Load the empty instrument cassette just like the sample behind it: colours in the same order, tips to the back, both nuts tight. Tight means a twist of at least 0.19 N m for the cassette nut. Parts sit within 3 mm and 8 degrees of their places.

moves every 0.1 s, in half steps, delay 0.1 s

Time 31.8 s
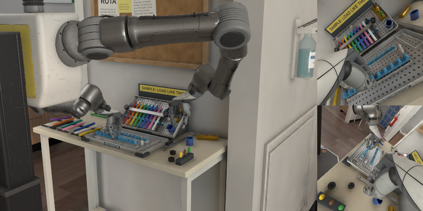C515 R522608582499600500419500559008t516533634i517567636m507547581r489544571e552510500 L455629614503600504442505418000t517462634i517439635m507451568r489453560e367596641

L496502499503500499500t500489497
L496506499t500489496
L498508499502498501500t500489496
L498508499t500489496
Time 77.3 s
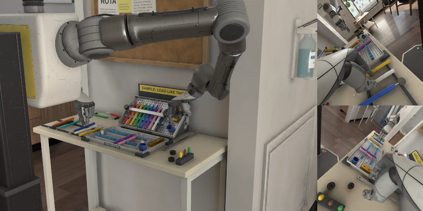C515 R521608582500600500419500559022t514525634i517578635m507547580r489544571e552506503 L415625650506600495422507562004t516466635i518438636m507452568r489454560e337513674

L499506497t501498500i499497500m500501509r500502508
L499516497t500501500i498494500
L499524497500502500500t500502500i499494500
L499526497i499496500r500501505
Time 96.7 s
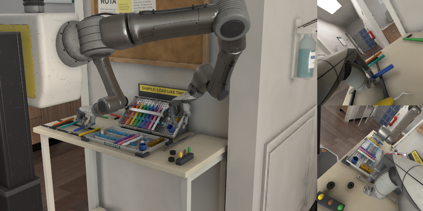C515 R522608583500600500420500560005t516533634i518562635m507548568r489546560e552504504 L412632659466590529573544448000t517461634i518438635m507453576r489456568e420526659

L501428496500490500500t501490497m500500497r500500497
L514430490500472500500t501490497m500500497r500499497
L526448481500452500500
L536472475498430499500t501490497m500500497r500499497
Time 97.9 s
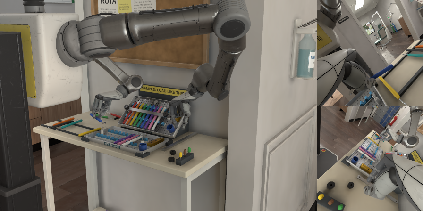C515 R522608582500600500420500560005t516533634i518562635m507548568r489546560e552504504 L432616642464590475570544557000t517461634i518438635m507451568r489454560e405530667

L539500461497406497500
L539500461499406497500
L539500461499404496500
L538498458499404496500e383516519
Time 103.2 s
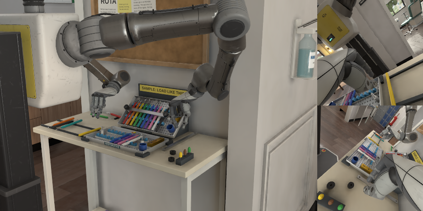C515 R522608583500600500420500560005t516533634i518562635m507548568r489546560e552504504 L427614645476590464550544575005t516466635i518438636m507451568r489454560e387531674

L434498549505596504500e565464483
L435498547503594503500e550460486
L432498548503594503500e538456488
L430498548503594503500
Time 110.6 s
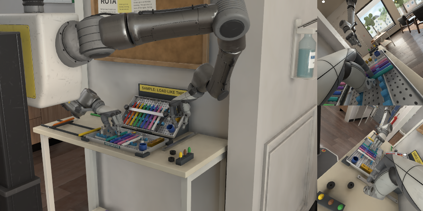C515 R522608582500600500420500560005t516533634i518562635m507548568r489546560e552504504 L455630621536590474427544552000t517462634i517439635m507452568r489454560e345560667

hold
hold
hold
Lt499504500i501500500
Li501500500
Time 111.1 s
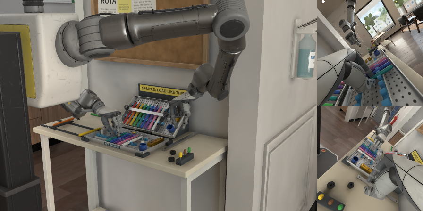C515 R522608582500600500420500560005t516533634i518562635m507548568r489546560e552504504 L455631621536590474427544552000t517462634i517439635m507452568r489454560e345561666

Lt500503499i500501500
Lt499503500i499501500
Lt500501500
hold
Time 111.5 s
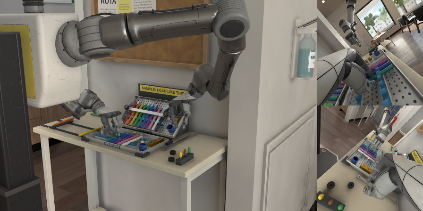C515 R522609582500600500420500560005t516533634i518562635m507548568r489546560e552504504 L455631621536590474427544552005t516466633i517438636m507452568r489454560e345561667

Lt500499500
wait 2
L498490499
L498476499
L498454499
L499440497t500501501
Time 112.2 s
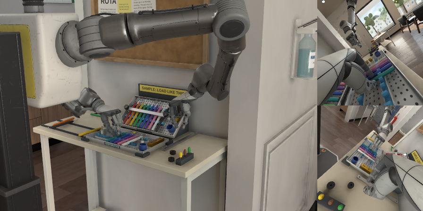C515 R522609582500600500420500560005t516533634i518562635m507548568r489546560e552504504 L455628621536590474427544552004t516466633i517439636m507452568r489454560e345559667

L498446499
L498464499
L498482499
hold
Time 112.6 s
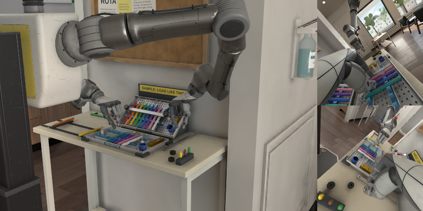C515 R522609582500600500420500560005t516533634i518562635m507548568r489546560e552504504 L455618621536590474427544552005t516467634i517439636m507452568r489454560e344551670

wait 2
Lt500501500i500498500
Lt498510502i499485503m500500502r500500501
Lt496525502i498470503r500501503
Lt495533500i498457498m500500506r500502507
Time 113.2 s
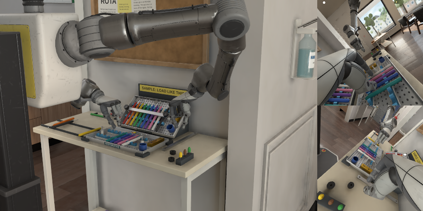C515 R522608582500600500420500560005t516533634i518562635m507548568r489546560e552504504 L455618621536590474427544552016t515472636i517430638m507452569r489454561e344551670

Lt495532497i500468496m500501509r500503508
Li501482497m500501508r500502507
Lt498511498i501488497m500500506r500500505
Lm500500503
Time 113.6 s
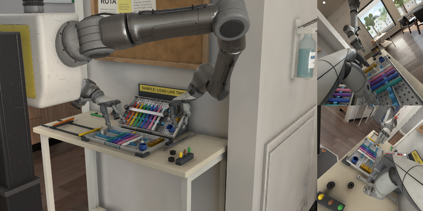C515 R522608582500600500420500560005t516533634i518562635m507548568r489546560e552504504 L455618621536590474427544552069t509508634i516393636m507453578r489458570e344551670

Lr500499501
hold
L498492499t501495501i500503501
L498482499t501491501i500507501
L498468499t502489501i500510501
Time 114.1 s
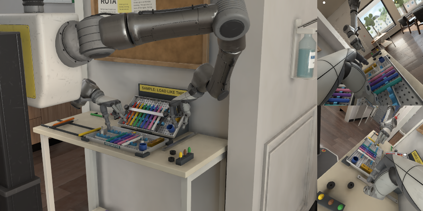C515 R522609582500600500420500560005t516533634i518562635m507548568r489546560e552504504 L455618621536590474427544552072t509509633i516388634m507453580r489456571e344551670

L498456499t502490500i500510500
L495460507501496503500t502490499i500509500
L490478522501490503500t502491496i500510497
L479492548502478507500t502490492i500511493
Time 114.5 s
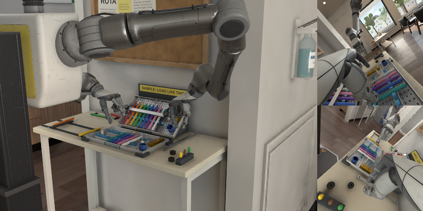C515 R522608582500600500420500560005t516533634i518562635m507548568r489546560e552504504 L455611621535590475426544551052t511495634i516402635m507453580r489456571e344544672

L465498581502462511500t503491490i500510490
L457496606501450515500t502490492i500509491
L452498619500444517500t502490496i500509495
L453498623500442519500t502492498i501510498
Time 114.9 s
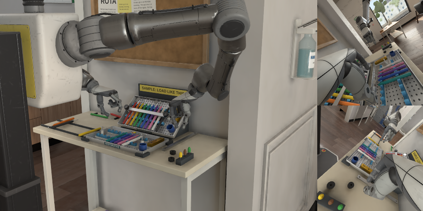C515 R522609582500600500420500560005t516533634i518562635m507548568r489546560e552504504 L450610637533593484413537532031t514482624i516416625m507453580r489456571e334538671

L452498625498440518500i501510500
L454498626496440518500i501505500
L454498626496440518500t500497500i500505500
L453498628494440517500t501496501
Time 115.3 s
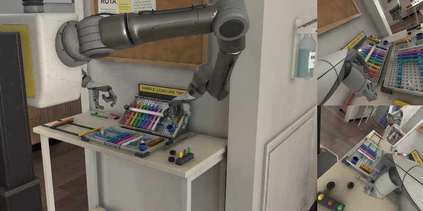C515 R522608582500600500420500560005t516533634i518562635m507548568r489546560e552504504 L440610663526596494403525492018t516475622i518427624m507453580r489456571e325529669

L453498628490440516500i500503500e506454506
L453508628488440515500t501496500i500501500
L453524630488440515500t500497499i500504499m500500499r500500499
L455550622487442512500t500498500i500501500m499500500r500501500
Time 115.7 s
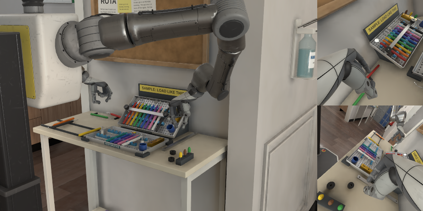C515 R522608582500600500420500560005t516533634i518562635m507548568r489546560e552505504 L430610690517598495413512452013t516470623i518430624m507453580r489456571e324520669

L460572609488448509500t500499500r500501500
L470572581492460506500i500499500m500500501r500500501
L481552548496476505500i500499500
L491526520499488502500r500499500
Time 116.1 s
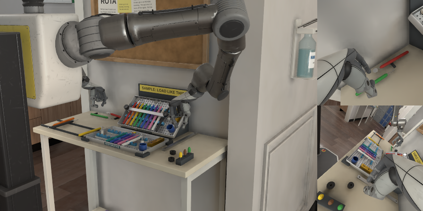C515 R522608583500600500420500560005t516533634i518562635m507548568r489546560e552504504 L422623712513599490436501424010t517468622i518431624m506453580r489457571e329525671

L496508505
hold
L501500498502500501500
L501500498
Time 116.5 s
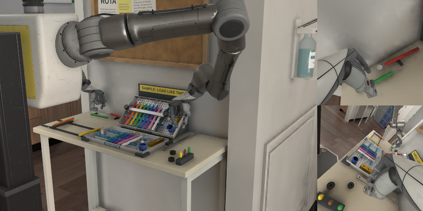C515 R522608582500600500420500560005t516533634i518562635m507548568r489546560e552504504 L421627715512599490440500420010t517468622i518430624m507453581r489456571e330528671

hold
L499502497
L499510497e513508505
L499520497
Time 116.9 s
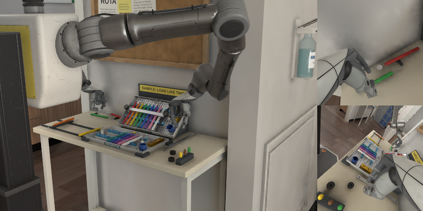C515 R522608583500600500420500560005t516533634i518562635m507548568r489546560e552504504 L421627715512599491440500420010t517468622i518430624m507453581r489456571e331528671

L500524500500498500500
L498530499
L498532499
L499530497
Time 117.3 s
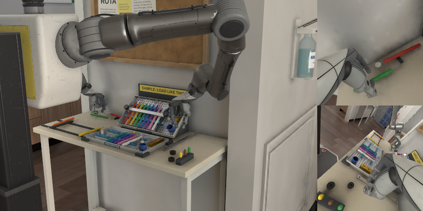C515 R522608583500600500420500560005t516533634i518562635m507548568r489546560e552505504 L421632715512599491440500420010t517468622i518430624m507453581r489456571e332532672

L498518499
L499510497
hold
hold
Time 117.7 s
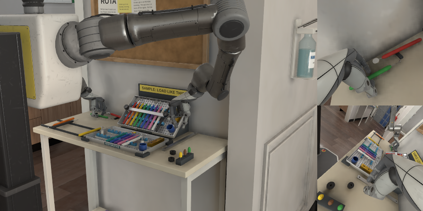C515 R522608583500600500420500560005t516533634i518562635m507548568r489546560e552504504 L421637715512599491440500420010t517468622i518431623m507453581r489456571e333536671

hold
Lt500497500i500503500
Lt501495500i500504500
hold
Lt501495500i501504500
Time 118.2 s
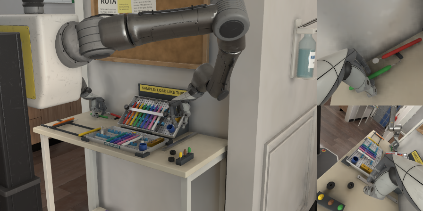C515 R522608583500600500420500560005t516533634i518562635m507548568r489546560e552505504 L421637715512599491440500420007t517466622i518433623m507453581r489456571e333536671

Lt501496500i501504500
Lt500496500
Lt499500500i499499500
Lt500497499i500502499m500500499r500500499
Lt500495498i500505498m500500496r500500497
Lt500495498
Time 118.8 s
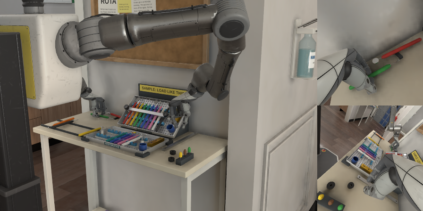C515 R522608582500600500420500560005t516533634i518562635m507548568r489546560e552505504 L421637715512599491440500420001t518461622i519436623m507453580r489456571e333536671

Lt500495499m500500496r500500497
L499496497t500495499m500500497r500500497
L499492497t500495499m500500497r500500497
L498488499t500495498i501505498m500500497r500500497
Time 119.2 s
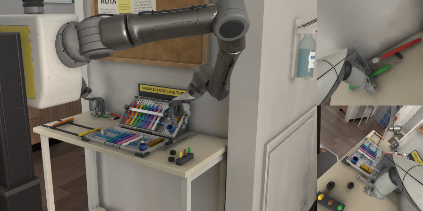C515 R522608583500600500420500560005t516533634i518562635m507548568r489546560e552505504 L421637715512599491440500420000t518461622i519437623m507453575r489456567e332536671

L498486499
L501486498t500495498m500500497r500499497
L501478498500502500500
L499462496500506500500t500495499m500500497r500499497
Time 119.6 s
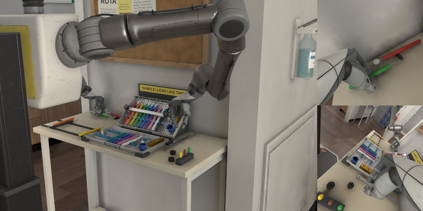C515 R522608583500600500420500560005t516533634i518562635m507548568r489546560e552505504 L421635715512599491440500420000t518460622i519437623m507453572r489456564e332534671

L496462488500518500500
L494476475500536500500t500495498m500499498r500499498
L492492461500558500500
L494498451500574500500
